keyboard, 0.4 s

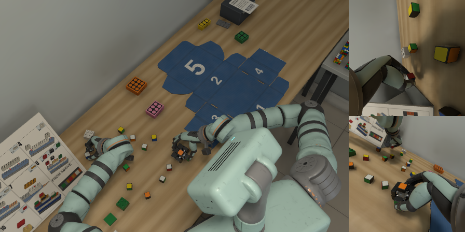R 20 1144 574, -24 92 -31, -80 -1 60, 50, tips 13 8 104, 20 71 105, 5 71 105. L -315 1155 574, -59 77 -25, 39 0 -92, 6, tips 13 -27 105, 13 -53 105, 6 -36 61. Base. Camera 1185, -1 84 54, 100 1 0

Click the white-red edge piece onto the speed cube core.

R> a10 r2 s12 i15 l11 x15 L> d47 r15 s13 e13 x6 thumb 0 -3 0 index 1 2 0 middle 0 0 -2
